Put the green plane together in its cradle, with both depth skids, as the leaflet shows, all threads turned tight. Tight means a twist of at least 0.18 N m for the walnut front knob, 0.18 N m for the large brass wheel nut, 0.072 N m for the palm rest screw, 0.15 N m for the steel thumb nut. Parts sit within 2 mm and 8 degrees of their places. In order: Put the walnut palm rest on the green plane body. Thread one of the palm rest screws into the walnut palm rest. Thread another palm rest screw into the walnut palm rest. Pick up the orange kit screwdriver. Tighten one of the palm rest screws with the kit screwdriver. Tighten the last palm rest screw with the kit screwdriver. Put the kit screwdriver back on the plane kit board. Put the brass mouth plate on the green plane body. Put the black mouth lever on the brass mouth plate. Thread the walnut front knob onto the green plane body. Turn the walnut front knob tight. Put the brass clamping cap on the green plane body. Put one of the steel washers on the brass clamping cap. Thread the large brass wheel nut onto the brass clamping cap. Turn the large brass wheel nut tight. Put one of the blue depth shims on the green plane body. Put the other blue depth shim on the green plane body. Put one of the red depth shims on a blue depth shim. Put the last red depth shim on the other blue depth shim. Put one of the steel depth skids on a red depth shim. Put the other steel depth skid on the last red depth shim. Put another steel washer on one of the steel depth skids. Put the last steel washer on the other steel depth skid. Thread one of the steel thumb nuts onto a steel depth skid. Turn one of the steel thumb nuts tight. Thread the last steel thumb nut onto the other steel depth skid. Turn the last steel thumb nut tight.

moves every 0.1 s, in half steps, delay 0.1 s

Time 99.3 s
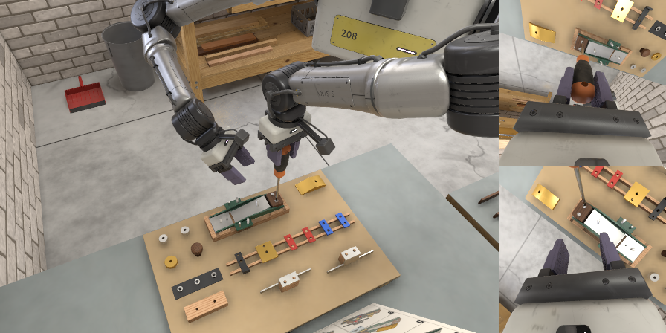C549 R500666392563574477465501406052e442612476 L520640382500600499438499422031e568552331

L500500500500386500500e498492504
L500500500500386500500
L500500500500388500500e498488506
L500500500500386500500
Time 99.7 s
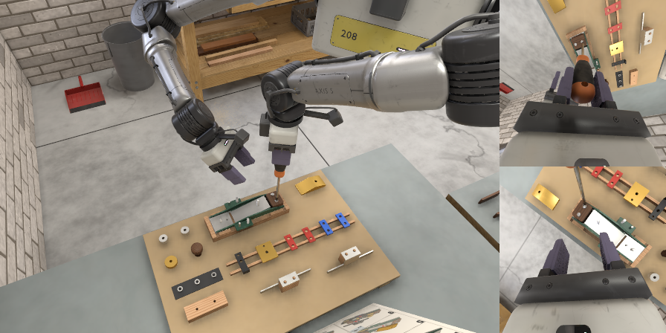C549 R500666392563574477465501406052e442612476 L520640382501600499508499400031e567550332

L500498502500386500500e498488506
L498500502500394500500
L500506500500434500500e496494506
L500512500500482500500
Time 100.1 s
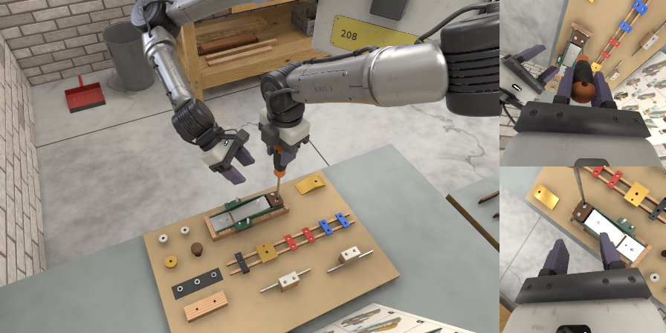C549 R500666392563574477465501406052e442611476 L520640382501600500576499435031e566549334

L500508500500544500500
L502504498500590500500e502512494
L502504498500610500500
L502504498500616500500e502512494
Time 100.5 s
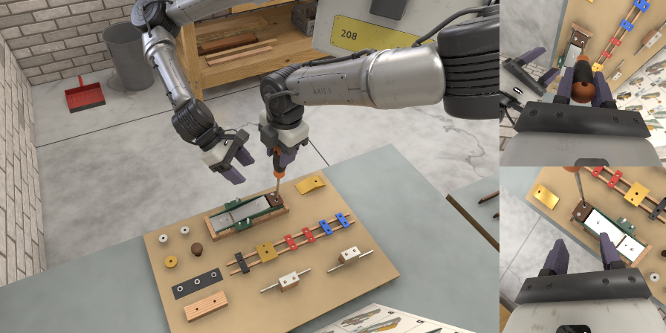C549 R500666392563574477465501406052e442612476 L520641382501600500545500411031e567551333

L500504498498616500500
L500504498498616500500e500508498
L500504498498616500500
L500504498498616500500e502508494
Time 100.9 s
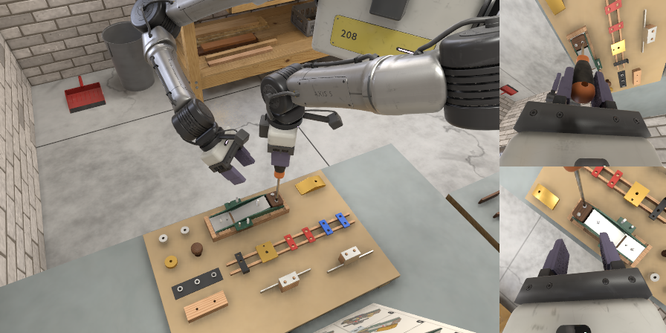C549 R500666392563574477465501406052e442612476 L520641382501600500462500407031e567553332

L500504498500616502500
L500504498500618502500e502506496
L500504498500616502500
L500504500498616502500e500502500
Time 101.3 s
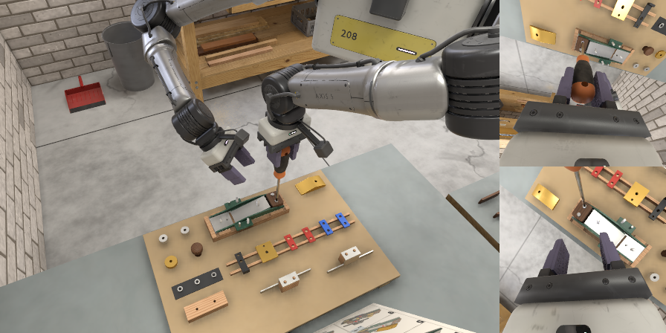C549 R500666392563574477465501406052e442611476 L520641382500600500405500468031e568554330

L498504500498616502500
L498504498500616500500
L498504498500616500500e502508496
L498504500500616502500
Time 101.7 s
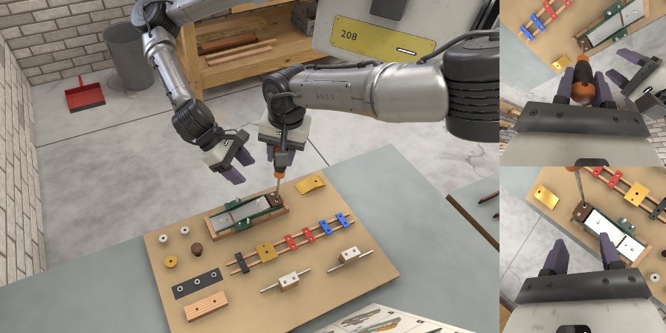C549 R500666392563574477465501406052e442612476 L520641382500600500420500559031e569555330

L500504500500616502500e502506496
L500504500500616502500
L498504500500616500500e500506498
L498504502500616500500
